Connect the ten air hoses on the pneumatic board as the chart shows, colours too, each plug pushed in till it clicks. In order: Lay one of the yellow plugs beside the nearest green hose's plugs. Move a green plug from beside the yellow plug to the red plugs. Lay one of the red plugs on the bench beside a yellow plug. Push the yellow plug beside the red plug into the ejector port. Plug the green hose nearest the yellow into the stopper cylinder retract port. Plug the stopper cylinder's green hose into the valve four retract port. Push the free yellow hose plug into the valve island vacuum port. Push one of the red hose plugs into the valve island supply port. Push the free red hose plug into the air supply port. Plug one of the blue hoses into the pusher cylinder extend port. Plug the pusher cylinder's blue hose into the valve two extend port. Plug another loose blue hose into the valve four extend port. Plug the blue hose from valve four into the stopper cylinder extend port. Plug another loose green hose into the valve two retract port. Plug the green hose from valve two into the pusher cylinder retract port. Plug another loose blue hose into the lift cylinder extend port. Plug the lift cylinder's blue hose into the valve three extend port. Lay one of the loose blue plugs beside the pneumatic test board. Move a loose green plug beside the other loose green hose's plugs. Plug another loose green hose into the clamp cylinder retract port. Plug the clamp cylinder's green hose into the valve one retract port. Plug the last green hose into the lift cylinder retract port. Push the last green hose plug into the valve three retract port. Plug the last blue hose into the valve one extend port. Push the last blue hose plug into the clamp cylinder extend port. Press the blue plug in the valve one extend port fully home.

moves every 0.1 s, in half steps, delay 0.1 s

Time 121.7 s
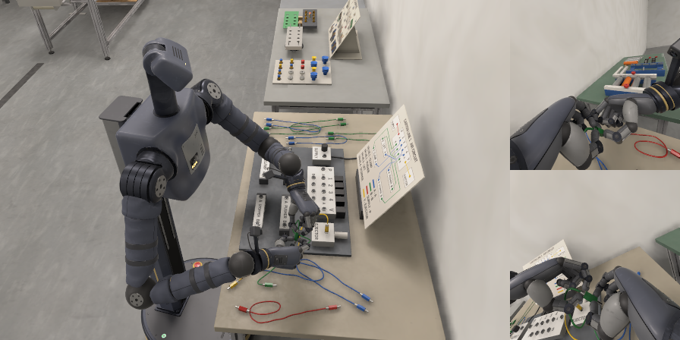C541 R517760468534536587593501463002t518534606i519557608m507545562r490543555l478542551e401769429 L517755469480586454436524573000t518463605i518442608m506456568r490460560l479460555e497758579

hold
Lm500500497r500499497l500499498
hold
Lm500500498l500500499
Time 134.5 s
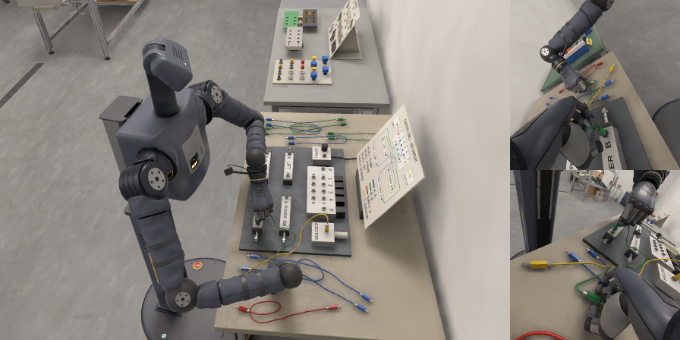C541 R495810461483599499491500600012t517528606i518566608m506544574r490541566l479539559e434759419 L485790518500600500485500599000t517463606i519445607m507456567r491460559l479461554e481755621

Rt500504500i500495500 L500520503i501508496m500500497l500499498
Ri501495500 L499526506
Rt500502500i501495500 L500530507m500499498r499499499l500499499
Rt500502500i500495500 L502534506
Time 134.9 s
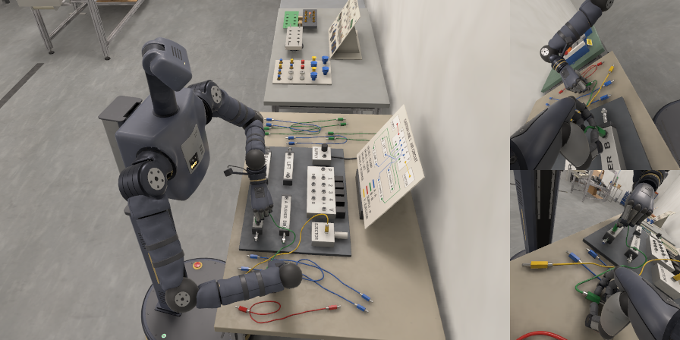C541 R495810461483599498491500600005t517532606i518561608m506543574r490541566l479539559e434759419 L485791518500600499485501599000t517463604i519445606m507456564r491459557l479460552e480755621

Rt500499500i500499499 L501532504
Rt500502498i500497497m500500499r500500499l500500499 L500530507r500498499l500499499
Rt501506497i501494496m500500497r500500497l501500497
Rt501508496i501493496
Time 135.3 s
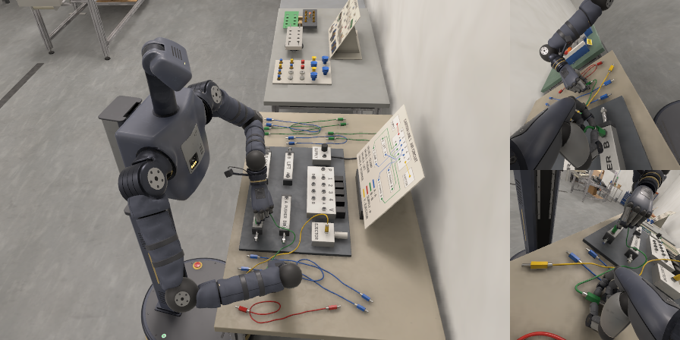C541 R495810461483599498491500600003t517533606i518558607m506543573r490541566l479539559e434759419 L485792518500600498485502599000t517464604i519445605m507455563r490458556l478458551e480755622

Rt501506497m500500497r500500497l501501497 L499528508
Rt501507497i502492496m500500497r500500497l501501497 L498528507
Rm500500497r500500497
R502492499m500500497r500500497l500500498
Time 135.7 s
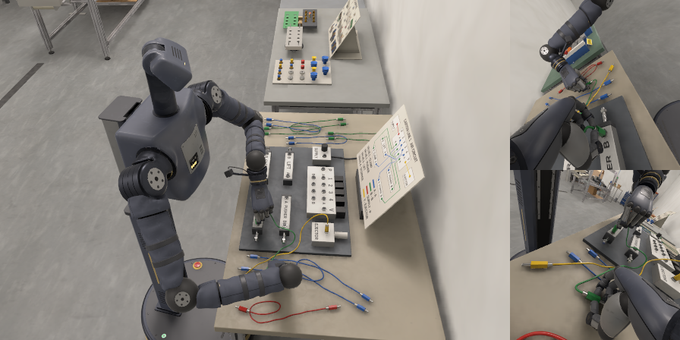C541 R495810461483599499491500600001t518535605i519558607m506544570r490540562l479540555e434759419 L485792518500600499485501599000t517464604i519445605m507455563r490457556l478458551e480755622

R502482499i501491496m500500497r500500497l500500498 L498526504
R503472500 L498518504
R503466500m500500497r500501498l500501498 L498510504
R502464499 L498502504
